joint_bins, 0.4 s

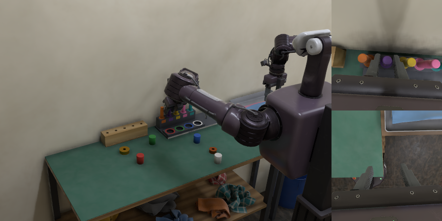R joints 135 45 -128 107 -78 27 137, 470 -250 191, 0 0 -100, 12 -99 0, 60. L joints 103 26 -118 74 -50 -11 142, 714 170 92, 57 3 -82, 5 -100 0, 28. Torso joints 664. Base. Camera -765 1017 1038, 76 -43 -49, -47 -88 4

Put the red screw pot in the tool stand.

128 128 128 128 128 128 128 138 142 142 136 156 111 123 138 65 128 128 128 128
